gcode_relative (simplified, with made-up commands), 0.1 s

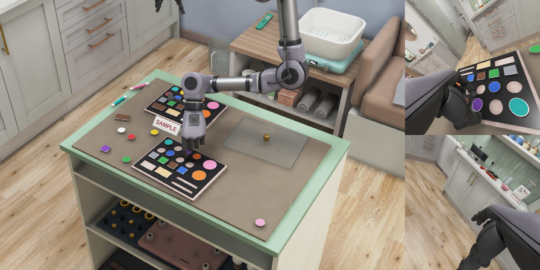R 544 -327 104, 0 0 -100, 100 0 0, 96, tips 15 -12 123, 26 105 124, 5 106 125, -16 106 122, -40 102 103. L 254 490 39, 0 0 -100, 18 -98 0, 18, tips 14 -24 124, 23 -70 125, 5 -45 64, -12 -42 57, -28 -39 52. Base. Camera -82 1749 1222, 17 -74 -65, -97 -23 0

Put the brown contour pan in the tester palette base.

T2 G91 G1 X0.7 Y-0.3 Z4.5 A0.0 B0.0 C0.0 S18.7
T2 M100 (thumb) 0.0 1.2 0.0
